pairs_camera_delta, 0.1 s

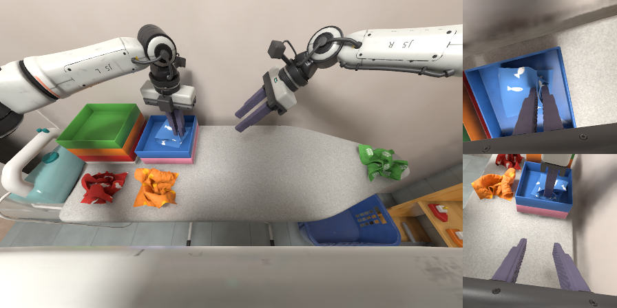R 27 -103 479, -65 43 63, 0 -82 57, 50. L -181 -78 533, -10 56 82, 99 14 3, 9. Base. Head 0 55. Camera 1340, 0 -57 -82

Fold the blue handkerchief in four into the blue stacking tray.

L: position x=+0 y=+1 z=+2 rotation rx=+0.0 ry=+0.2 rz=+0.4 grip=+8 | base forward=+0 left=+0 turn_left=+0.0 | head pan=-0.1 tilt=-0.1
